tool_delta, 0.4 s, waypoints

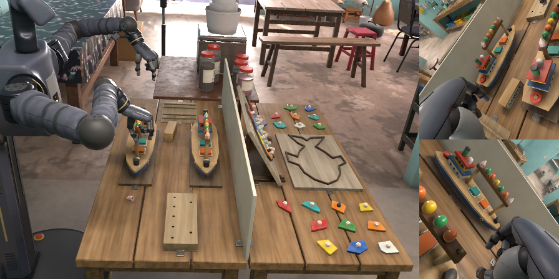R -192 741 1333, 11 99 -10, 94 -7 33, 19, tips 14 23 124, 16 71 126, 6 43 74, -10 41 66, -21 39 60. L -235 672 1760, 0 100 0, -84 0 55, 47, tips 15 -4 124, 15 -89 125, 7 -43 74, -10 -40 66, -21 -39 59. Camera 914, 3 48 88, 100 -6 0

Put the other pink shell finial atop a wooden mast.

R421496546491482453499t500501500i500500500m500500499r500500500l500500500 L500500500500500500499t500500500i500500500m500500500r500499499l500500500
